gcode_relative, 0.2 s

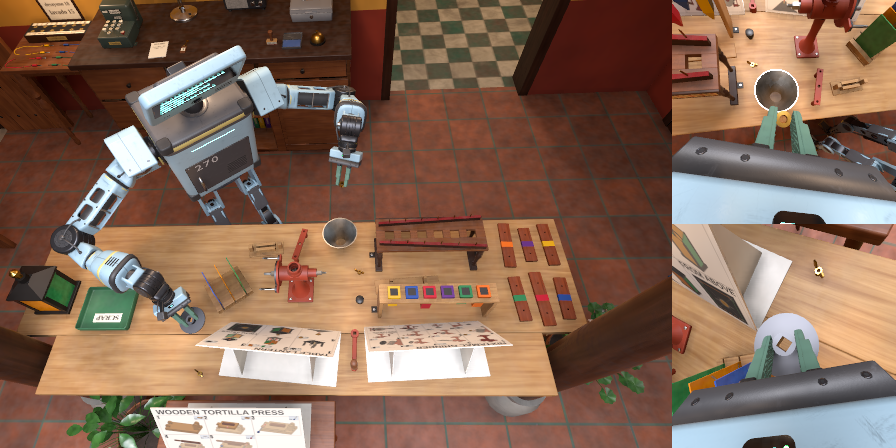R 513 -391 140, 44 12 -89, -1 -99 -14, 30. L 454 314 291, 34 -46 -82, -81 -59 0, 19. Base. Camera 1187 -167 1454, -44 26 -86, 58 81 -5

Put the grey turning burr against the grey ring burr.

T1 G91 G1 X-31.0 Y19.8 Z27.8 A4.5 B7.0 C-8.2 S0.1
T2 G91 G1 X0.0 Y0.0 Z0.0 A0.0 B0.0 C0.0 S0.5
